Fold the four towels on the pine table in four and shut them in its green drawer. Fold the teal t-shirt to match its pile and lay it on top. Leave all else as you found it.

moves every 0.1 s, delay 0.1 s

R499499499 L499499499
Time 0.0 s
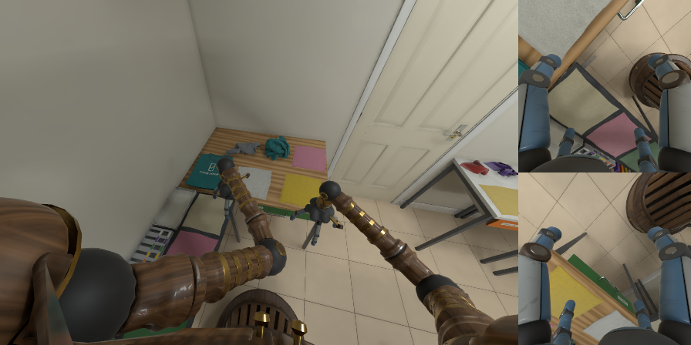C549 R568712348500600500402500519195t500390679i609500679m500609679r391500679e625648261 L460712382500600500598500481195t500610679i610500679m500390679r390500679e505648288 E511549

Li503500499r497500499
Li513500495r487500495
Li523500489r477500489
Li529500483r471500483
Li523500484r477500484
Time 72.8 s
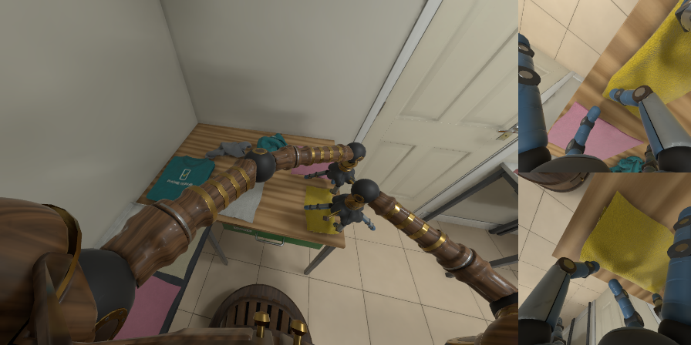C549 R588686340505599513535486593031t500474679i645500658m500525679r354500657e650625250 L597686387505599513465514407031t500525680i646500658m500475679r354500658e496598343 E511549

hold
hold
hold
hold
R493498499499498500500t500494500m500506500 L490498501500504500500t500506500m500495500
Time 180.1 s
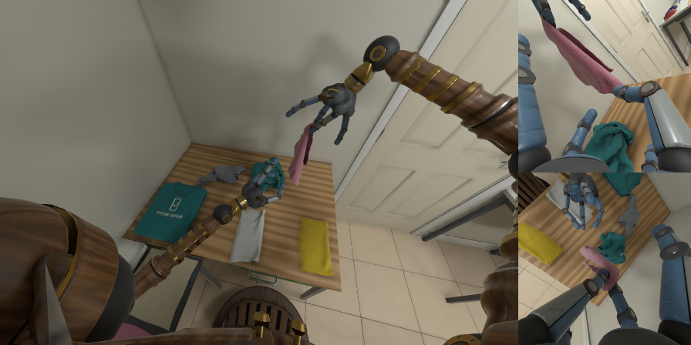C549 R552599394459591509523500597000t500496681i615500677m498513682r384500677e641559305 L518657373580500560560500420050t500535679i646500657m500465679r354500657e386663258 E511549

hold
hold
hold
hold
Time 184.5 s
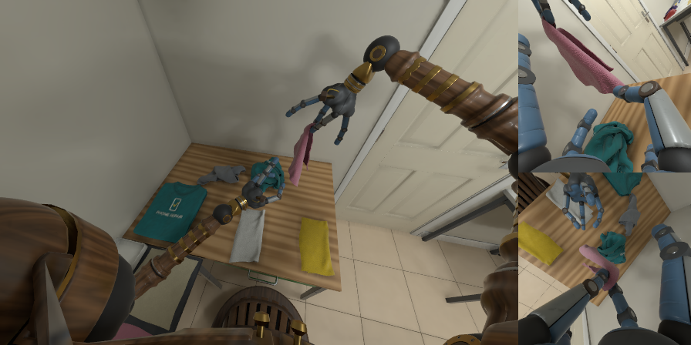C549 R552599394459591509523500597000t500496681i615500677m498513682r384500677e641559305 L518657373580500560560500420050t500535679i646500657m500465679r354500657e386663258 E511549

hold
hold
hold
hold
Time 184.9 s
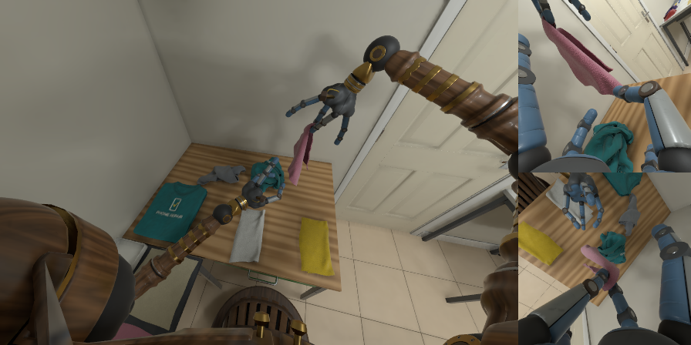C549 R552599394459591509523500597000t500496681i615500677m498513682r384500677e641559305 L518657373580500560560500420050t500535679i646500657m500465679r354500657e386663258 E511549

hold
hold
hold
hold
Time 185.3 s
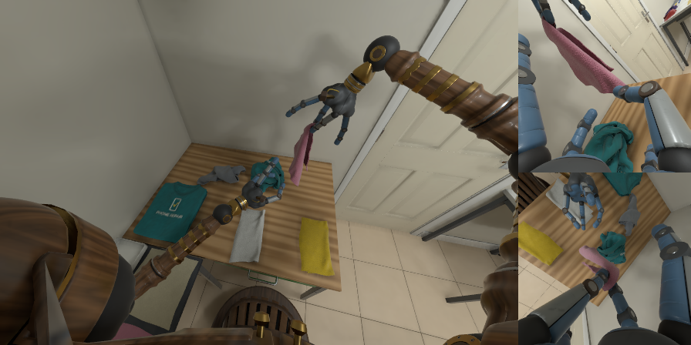C549 R552599394459591509523500597000t500496681i615500677m498513682r384500677e641559305 L518657373580500560560500420050t500535679i646500657m500465679r354500657e386663258 E511549

hold
hold
hold
hold
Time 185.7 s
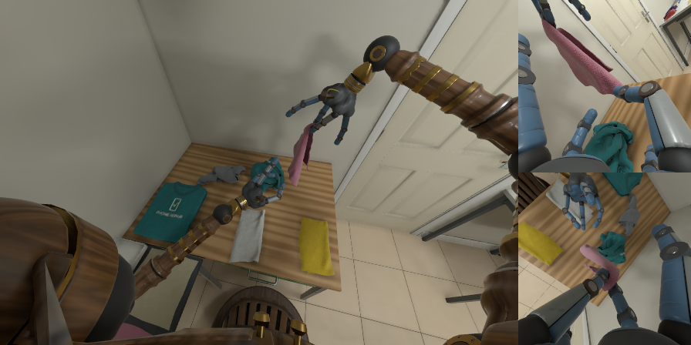C549 R552599394459591509523500597000t500496681i615500677m498513682r384500677e641559305 L518657373580500560560500420050t500535679i646500657m500465679r354500657e386663258 E511549

hold
hold
hold
hold
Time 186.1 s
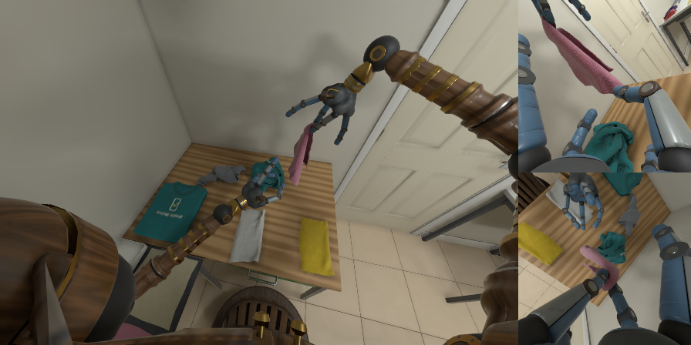C549 R552599394459591509523500597000t500496681i615500677m498513682r384500677e641559305 L518657373580500560560500420050t500535679i646500657m500465679r354500657e386663258 E511549

hold
hold
R499499498501496499500 L499499500500501500500
R499499498501492497500 L498499500
R498498499501489494500e490490509 L496500501501502500500
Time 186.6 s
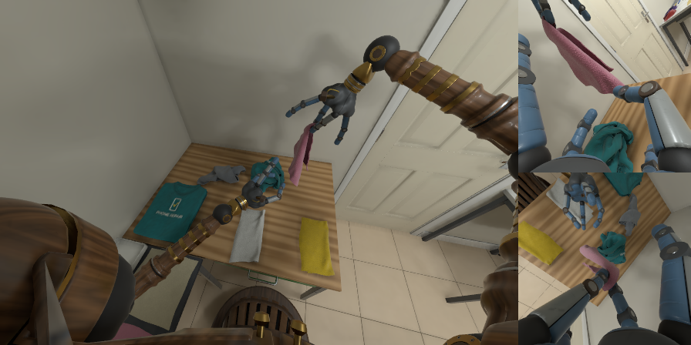C549 R552599394460591508519499598000t500496681i615500677m498513682r384500677e640558306 L517656373580500559559500420050t500535679i646500657m500465679r354500657e385662260 E511549

R496497498502486492500 L495500501
R496496498502484492500 L494499501500503500500
R496497498501484492500 L495499501
R497497498502485492500 L495500502500502500500
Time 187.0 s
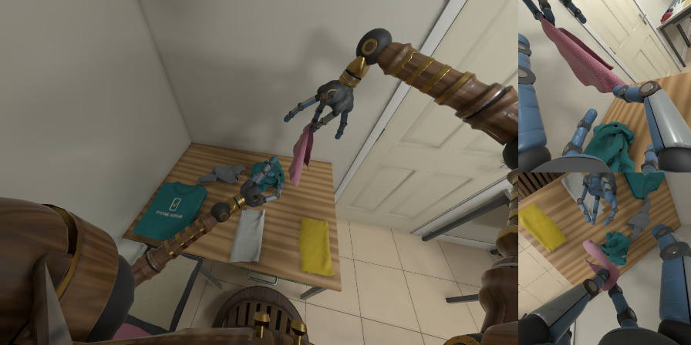C549 R551598393469595503497496600000t500496681i615500677m497513682r384500677e635553311 L516656374582500557557500418050t500535679i646500657m500465679r354500657e378657267 E511549

R497498497502485492500 L495499502500503499500
R498498497502484492500e486489511 L496498501500503500500
R497497498502484492500 L496499501500502500500
R497497498502485492500 L495500501501502500500
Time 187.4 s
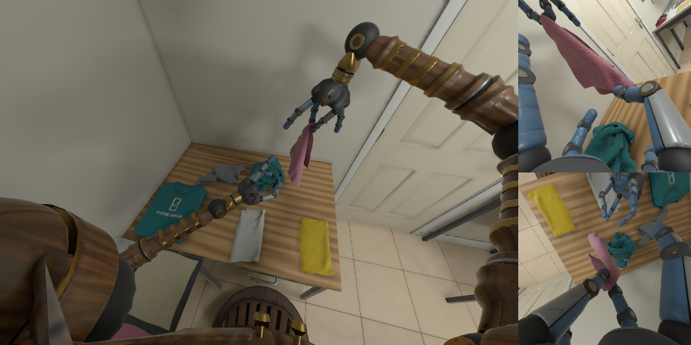C549 R551599393480598500473495596000t500496681i615500677m497513682r384500677e630549314 L514657375584500553553500416050t500535679i646500657m500465679r354500657e370649276 E511549

R497498497501485492500 L496500501501503500500
R498497497501484492500 L496499502500503500500
R498497497502484492500e487488507 L496499502500502500500
R498498497502484492500 L496499501500502500500e489478526
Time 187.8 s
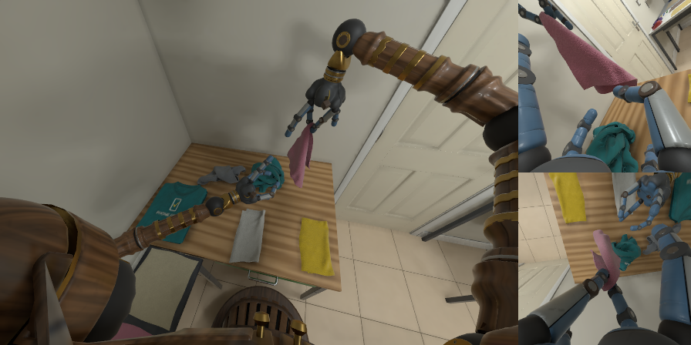C549 R550598392492600498450497587000t500496681i615500677m496513682r384500677e625545317 L512657376586500550550500414050t500535679i646500657m500465679r354500657e364640285 E511549

R498498497502484493500 L497499501500503500500e490474529
R499498498501484496500 L497499502e493476526
R500499498500483499500 L498499502501502499500e495480522
R501499498500483500500 L499500501e497483520
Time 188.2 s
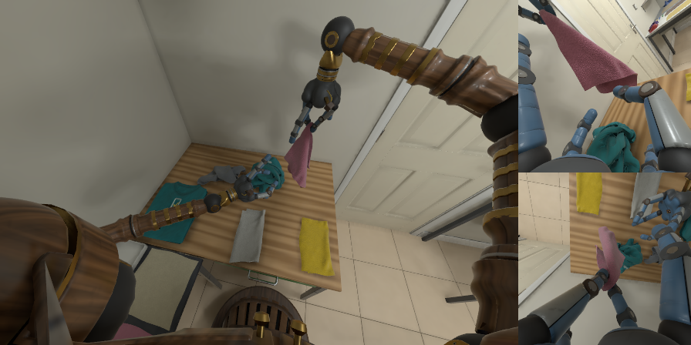C549 R549597392500600500430501571000t500496681i615500677m496513682r384500677e623543319 L511657377588500547547500412050t500535679i646500657m500465679r354500657e360630295 E511549

R501499498500483500500 L499499501501502500500e498483520
R501499498500483500500 L499499502500502500500e499484519
R501499498501483500500 L499499502500502499500e500485518
R501499499501483500500 L498500501500502499500e500485517
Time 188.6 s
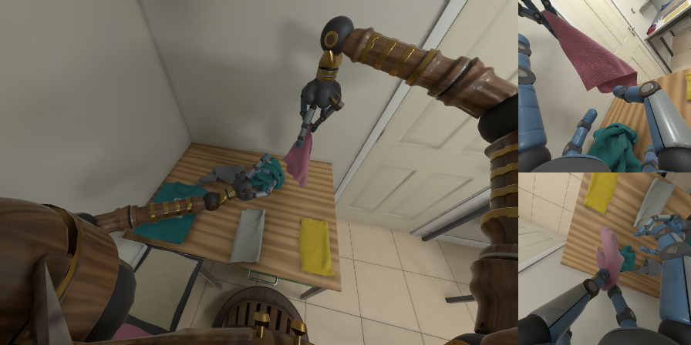C549 R549597391500600500414501550000t500496681i615500677m495513682r384500677e622544319 L510656378589499545545500411050t500535679i646500657m500465679r354500657e359623302 E511549

R501499499500482500500 L499499501501502500500e501485517
R500499499500482500500 L499499502501502500500
R500499498500483500500 L499500502
R501499498500483500500 L498499502500502499500
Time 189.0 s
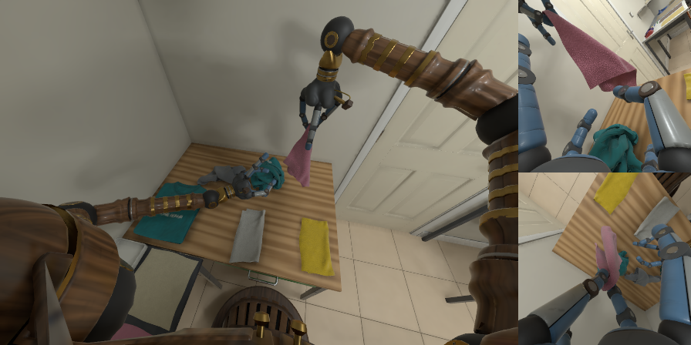C549 R549597392500600500403500525000t500496681i615500677m495513682r384500677e622545319 L509657379591498542542500409050t500535679i646500657m500465679r354500657e359618308 E511549

R501499498500483500500 L499499501
R501500498500483500500 L499499501501502500500
R501500498500483500500e498503502 L499499501501502499500
R501499499500482500500 L499500502
